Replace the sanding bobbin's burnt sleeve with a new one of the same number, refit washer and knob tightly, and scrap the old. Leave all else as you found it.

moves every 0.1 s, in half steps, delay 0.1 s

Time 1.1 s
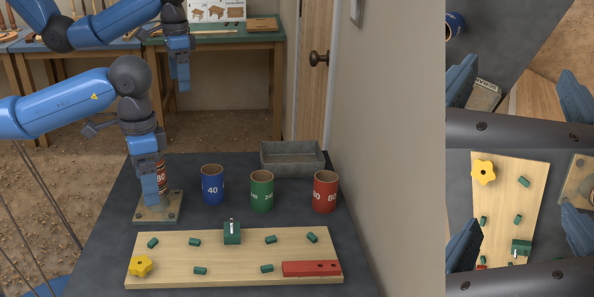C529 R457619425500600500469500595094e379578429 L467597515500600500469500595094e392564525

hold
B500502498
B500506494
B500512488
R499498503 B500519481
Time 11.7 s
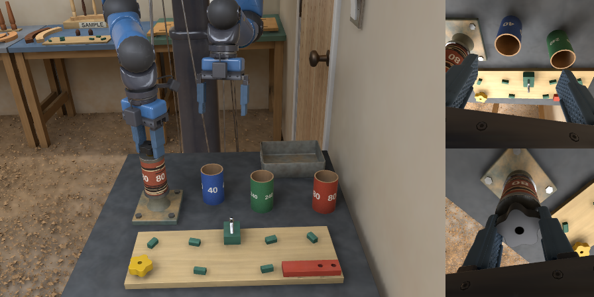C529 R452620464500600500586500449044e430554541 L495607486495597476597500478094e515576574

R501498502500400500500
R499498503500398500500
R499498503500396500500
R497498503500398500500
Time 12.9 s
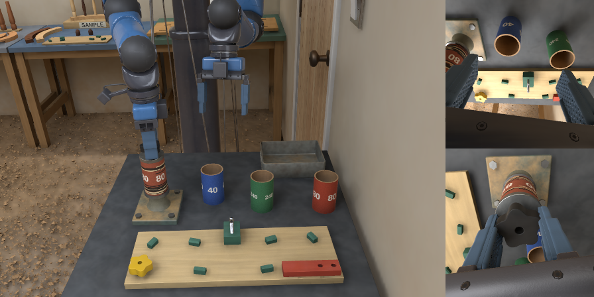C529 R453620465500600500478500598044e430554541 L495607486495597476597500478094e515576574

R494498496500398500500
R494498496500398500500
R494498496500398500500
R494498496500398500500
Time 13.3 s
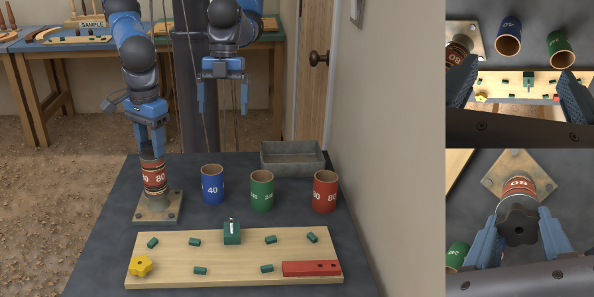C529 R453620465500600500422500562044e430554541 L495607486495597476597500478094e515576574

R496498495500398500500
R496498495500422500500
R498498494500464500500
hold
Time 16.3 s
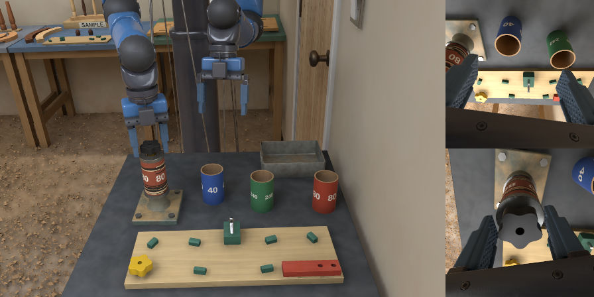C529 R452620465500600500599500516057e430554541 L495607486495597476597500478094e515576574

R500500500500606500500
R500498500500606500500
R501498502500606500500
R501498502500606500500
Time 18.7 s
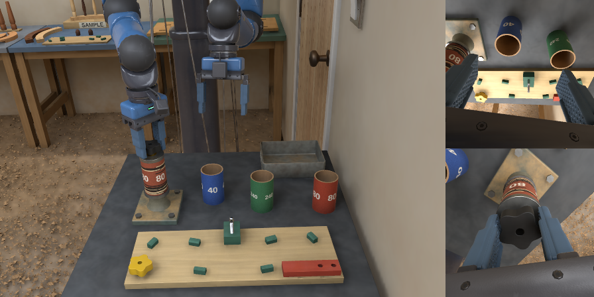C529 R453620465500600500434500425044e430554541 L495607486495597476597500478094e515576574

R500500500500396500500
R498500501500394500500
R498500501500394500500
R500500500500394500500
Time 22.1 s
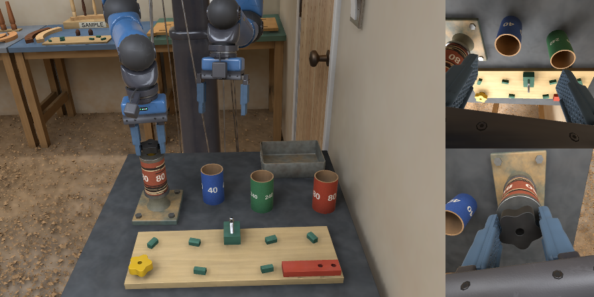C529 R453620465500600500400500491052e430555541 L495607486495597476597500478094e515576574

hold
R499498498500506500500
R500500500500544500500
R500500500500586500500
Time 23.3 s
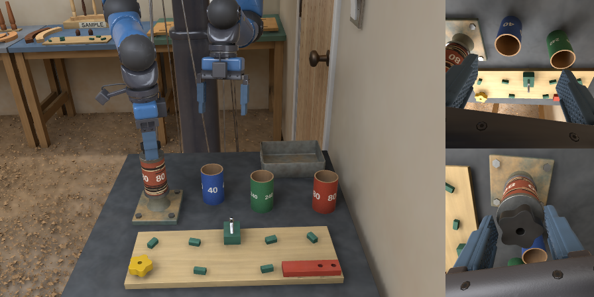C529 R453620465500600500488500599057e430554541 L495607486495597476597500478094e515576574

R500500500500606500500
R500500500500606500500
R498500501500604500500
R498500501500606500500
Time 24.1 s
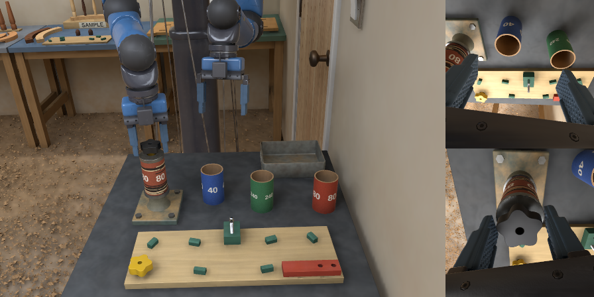C529 R452620465500600500599500517057e430554541 L495607486495597476597500478094e515576574

R500500500500606500500
R500498500500606500500
R500498500500606500500
R500500500500606500500
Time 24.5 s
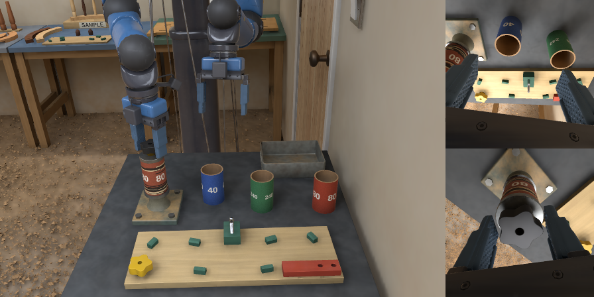C529 R453620465500600500574500433057e430554541 L495607486495597476597500478094e515576574

R500500500500606500500
R500500500500606500500
R500498500500606500500
R501498502500604500500
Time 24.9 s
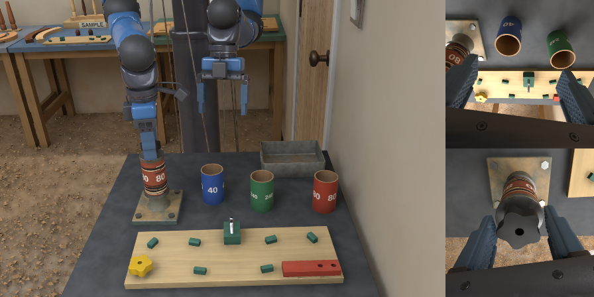C529 R453620465500600500503500400057e430554541 L495607486495597476597500478094e515576574

R501500502500604500500
R500500500500598500500
R500500500500562500500
R500500500500522500500
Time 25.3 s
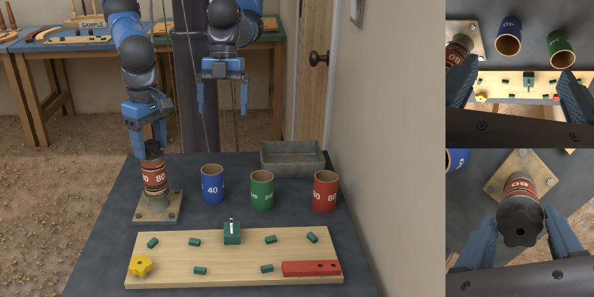C529 R453620465500600500431500427057e430554541 L495607486495597476597500478094e515576574

hold
R500498500
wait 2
R500500500500500500475
hold
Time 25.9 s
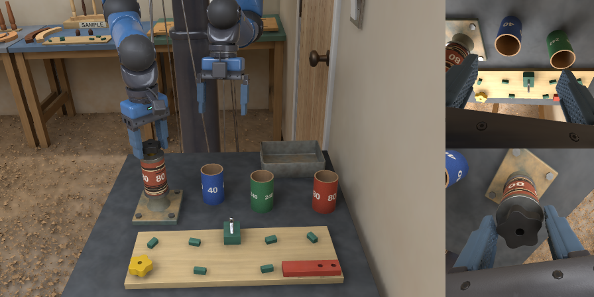C529 R453620465500600500425500434057e430554541 L495607486495597476597500478094e515576574

hold
hold
hold
hold
R498498501500476500500
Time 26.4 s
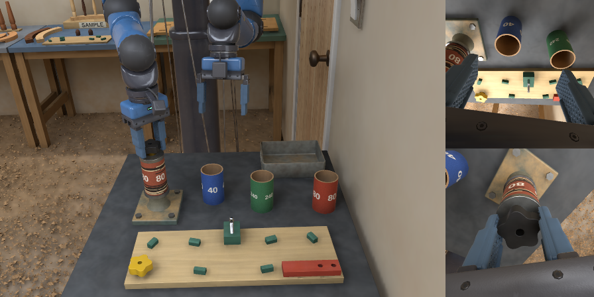C529 R453620465500600500425500434044e430554541 L495607486495597476597500478094e515576574

R498498501500432500500
R498498501500404500500
R500498500500396500500
R500498500500394500500
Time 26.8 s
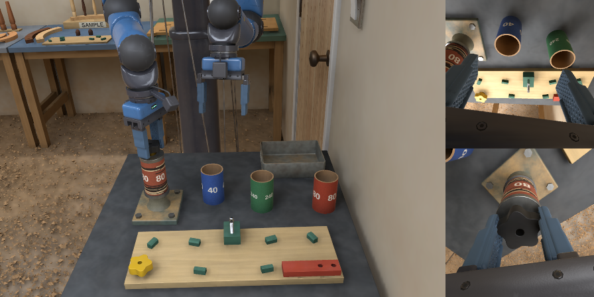C529 R453620465500600500451500413044e430554541 L495607486495597476597500478094e515576574

R500498500500394500500
R498498501500394500500
R498498501500394500500
R500498500500394500500
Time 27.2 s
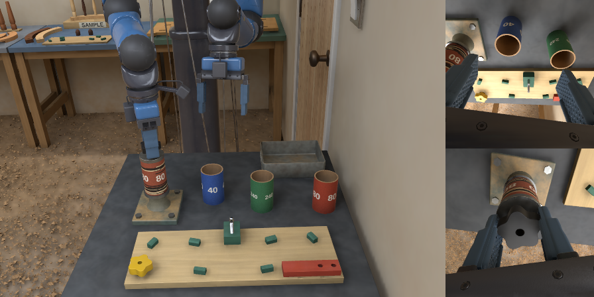C529 R453620465500600500538500408044e430554541 L495607486495597476597500478094e515576574

R499498498500394500500
R499498498500394500500
R499498498500394500500
R499498498500394500500
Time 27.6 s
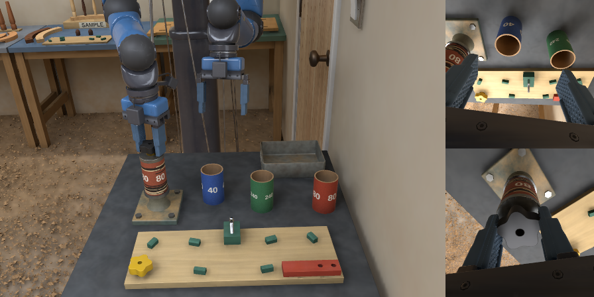C529 R453620465500600500589500454044e430554541 L495607486495597476597500478094e515576574

R499498498500394500500
R499498498500394500500
R499498498500394500500
R502498499500394500500
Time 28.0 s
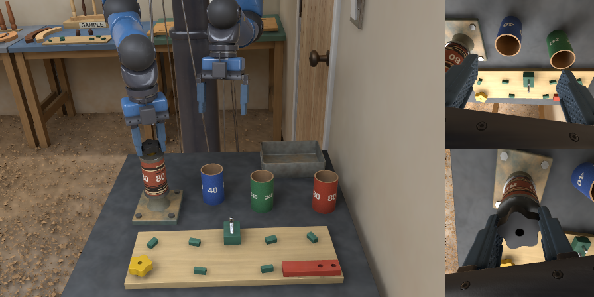C529 R452620465500600500591500542044e430555541 L495607486495597476597500478094e515576574

R502498499500394500500
R502498499500394500500
R502498499500394500500
R502498499500394500500
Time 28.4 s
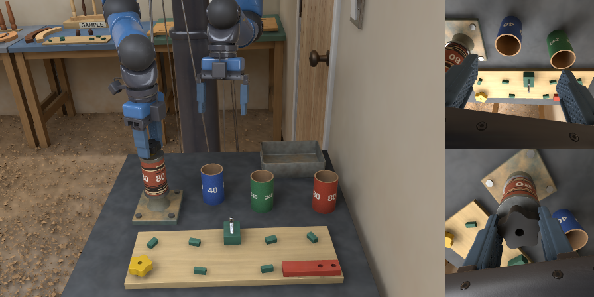C529 R452620465500600500533500595044e430555541 L495607486495597476597500477094e515576574

R502498499500394500500
R502498499500394500500
R502498499500392500500
R501498502500394500500
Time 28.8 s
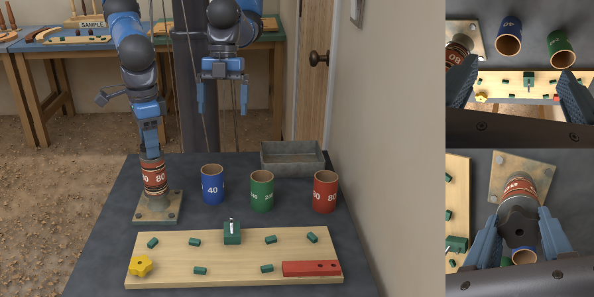C529 R452620465500600500454500589044e430554541 L495607486495597476597500478094e515576574

R501498502500394500500
R501498502500394500500
R501498502500394500500
R501498502500418500500
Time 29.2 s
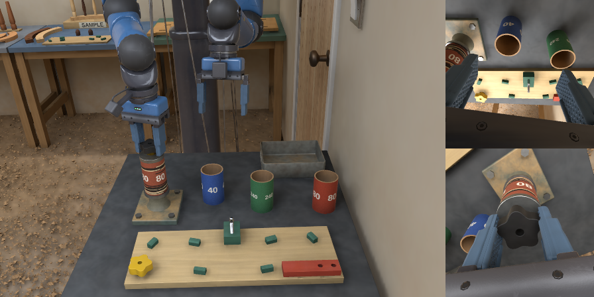C529 R452620465500600500404500528044e430554541 L495607486495597476597500478094e515576574

R501498502500460500500
hold
hold
R501498502500500500513
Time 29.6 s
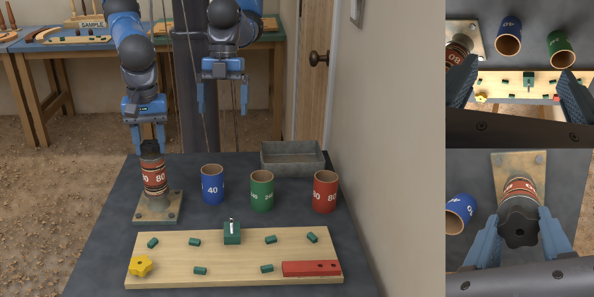C529 R453620465500600500400500491044e430554541 L495607486495597476597500478094e515576574

hold
hold
hold
hold
hold
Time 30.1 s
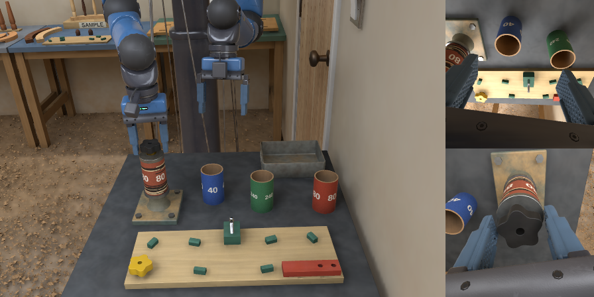C529 R453619465500600500400500491057e430554541 L495607486495597476597500478094e515576574

R500500500500508500500
R500500500500546500500
R500500500500584500500
R500498500500602500500
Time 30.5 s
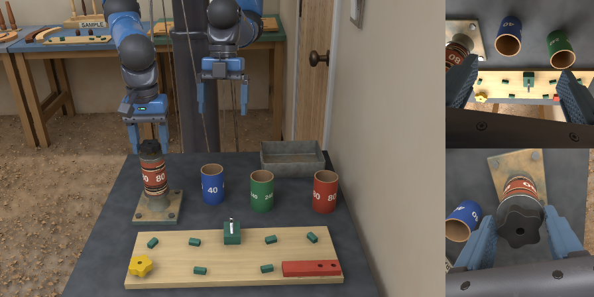C529 R453619465500600500401500514057e430554541 L495607486495597476597500478094e515576574

R498498501500606500500
R500498500500606500500
R500500500500606500500
R500500500500606500500
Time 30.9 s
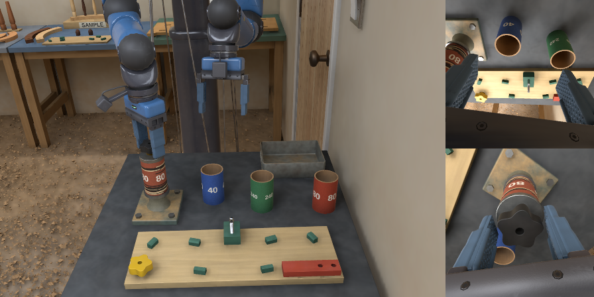C529 R453619465500600500442500581057e430554541 L495607486495597476597500478094e515576574

R500500500500604500500
R500500500500604500500
R500500500500606500500
R501498502500606500500
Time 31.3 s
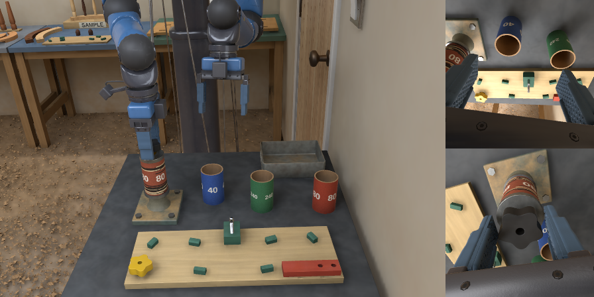C529 R453620465500600500518500598057e430554541 L495607486495597476597500478094e515576574

R501498502500606500500
R500500500500606500500
R500500500500606500500
R500498500500606500500
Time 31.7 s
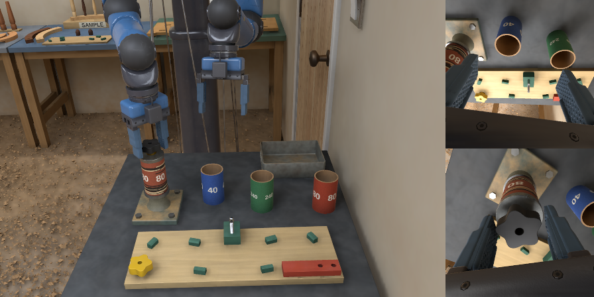C529 R453620465500600500584500555057e430555541 L495607486495597476597500478094e515576574

R500498500500606500500
R500500500500606500500
R501500502500604500500
R500500500499606498500
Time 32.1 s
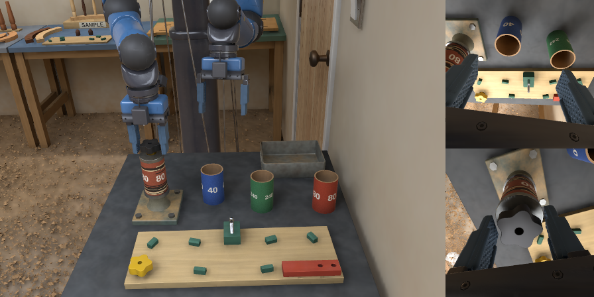C529 R453620465499600500597500477057e430554541 L495607486495597476597500478094e515576574

R498500501499606498500
R498498501500606500500
R500498500500606500500
R500500500500606500500
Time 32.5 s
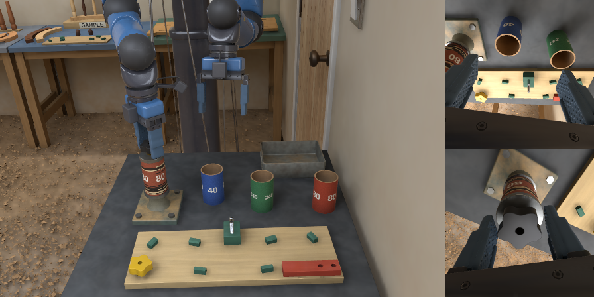C529 R452619465500600500559500419057e430554541 L495607486495597476597500478094e515576574

R501500502500606500500
R500498500500606500500
R500500500500604500500
R500500500500606500500
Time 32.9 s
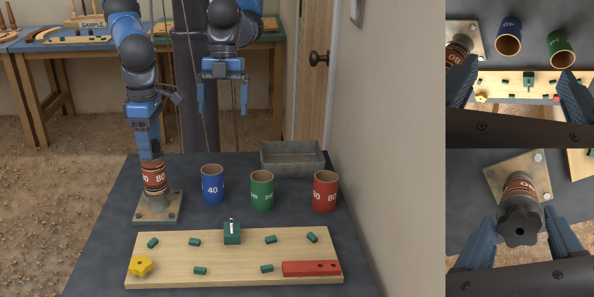C529 R452619465500600500473500404057e430554541 L495607486495597476597500478094e515576574

R501500502500598500500
R500498500500562500500
hold
hold
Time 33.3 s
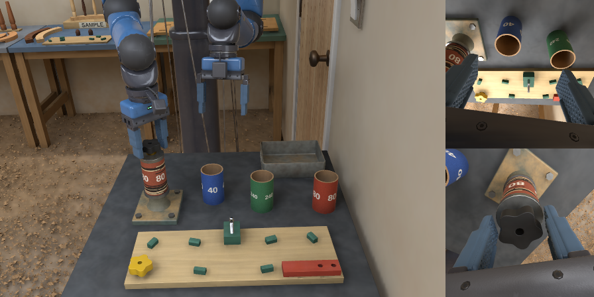C529 R453619465500600500425500434057e430554541 L495607486495597476597500478094e515576574

R501500502
R501500502500500500475
hold
hold
hold
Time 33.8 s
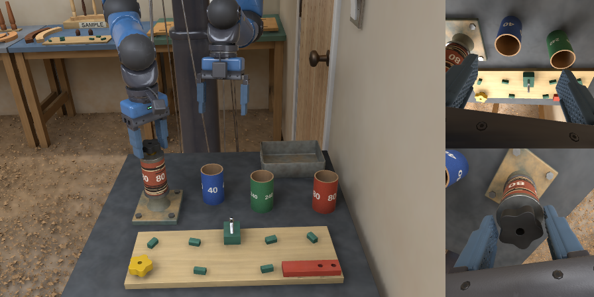C529 R453619465500600500425500434049e430554541 L495607486495597476597500478094e515576574

hold
hold
R500500500500492500500
R500500500500456500500
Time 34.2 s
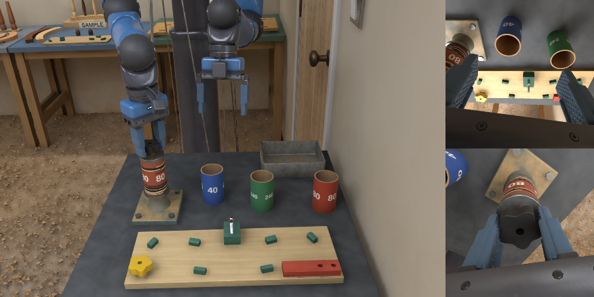C529 R453619465500600500425500433044e430554541 L495607486495597476597500478094e515576574

R500498500500416500500
R500498500500398500500
R500498500500394500500
R500498500500394500500
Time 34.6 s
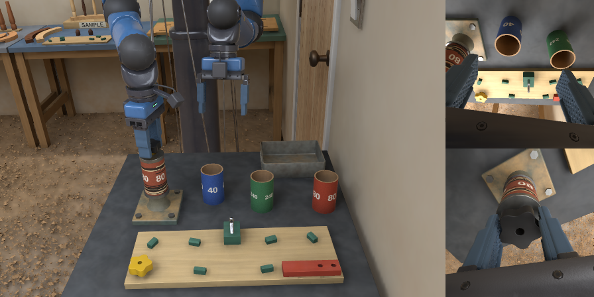C529 R453619465500600500478500402044e430554541 L495607486495597476597500478094e515576574

R500498500500394500500
R500498500500394500500
R500498500500394500500
R500498500500394500500
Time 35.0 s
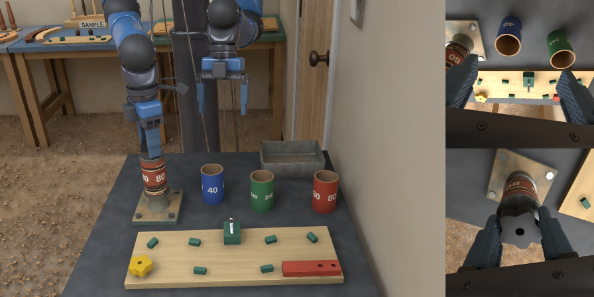C529 R453619465500600500556500417044e430554541 L495607486495597476597500478094e515576574

R500498500500394500500
R500498500500394500500
R500498500500394500500
R500498500500394500500
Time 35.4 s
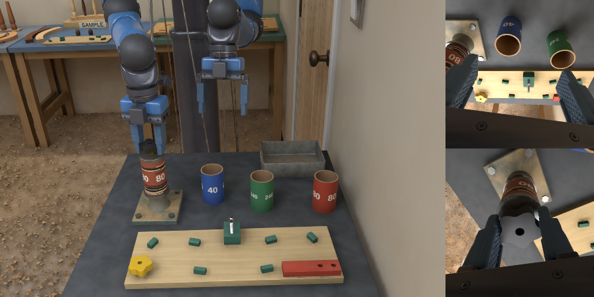C529 R453619465500600500599500483044e430555541 L495607486495597476597500478094e515576574

R500498500500394500500
R500498500500394500500
R500498500500394500500
R500498500500396500500
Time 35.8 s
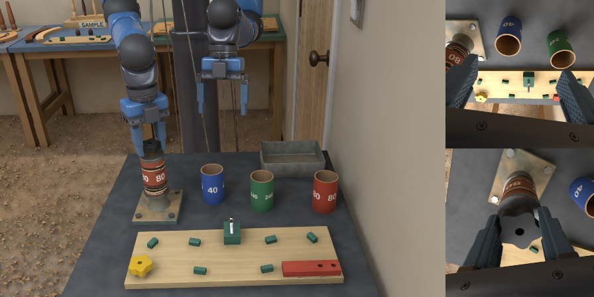C529 R452619465500600500586500551044e430555541 L495607486495597476597500478094e515576574

R500498500500394500500
R500498500500394500500
R500498500500394500500
R500498500500394500500
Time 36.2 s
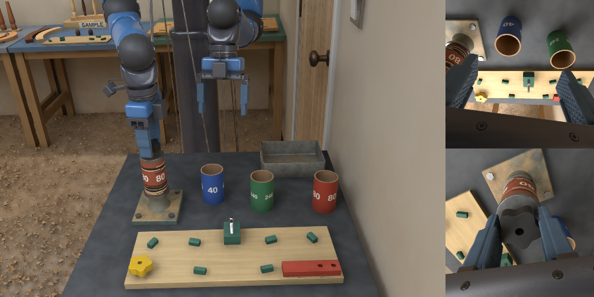C529 R452619465500600500513500599044e430555541 L495607486495597476597500478094e515576574

R500498500500394500500
R500498500500394500500
R500498500500394500500
R500498500500394500500
